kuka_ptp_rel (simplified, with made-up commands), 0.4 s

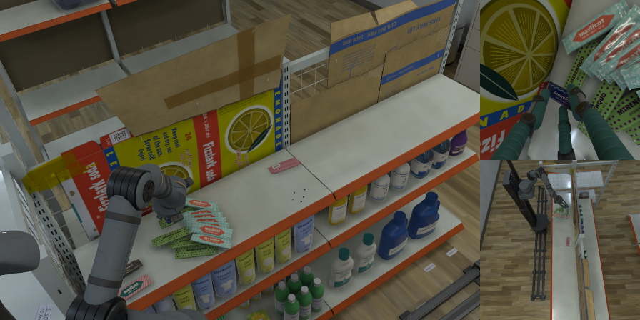R joints -45 93 50 98 67 30 87, 600 -185 92, 57 0 -82, -41 -87 -28, 36. Torso joints 868. Base. Camera -405 23 1227, 65 -33 -69, -52 -85 -7

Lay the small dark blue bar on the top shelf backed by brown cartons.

PTP_REL {A1 16.49, A2 -7.82, A3 2.94, A4 -6.61, A5 -11.33, A6 6.86, A7 0.82}
GRIP(34.6)
SET_torso({t1 2.4})
